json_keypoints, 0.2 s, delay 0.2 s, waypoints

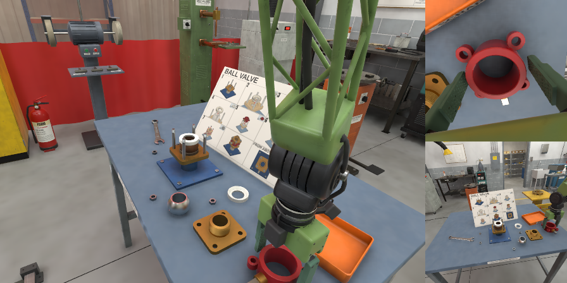R 732 -176 34, 0 0 -100, -50 -86 0, 95. Base. Camera 394 -186 466, 79 39 -48, 46 -89 5
{"arm": {"points": [732.8, -176.6, 154.2, 761.3, -126.9, 34.2, 703.6, -226.0, 34.2]}, "base": [0.0, 0.0, 0.000]}

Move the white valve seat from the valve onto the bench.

{"arm": {"points": [733.4, -174.7, 191.5, 762.0, -124.9, 71.6, 705.2, -224.5, 71.5]}, "base": [0.0, -0.1, 0.000]}
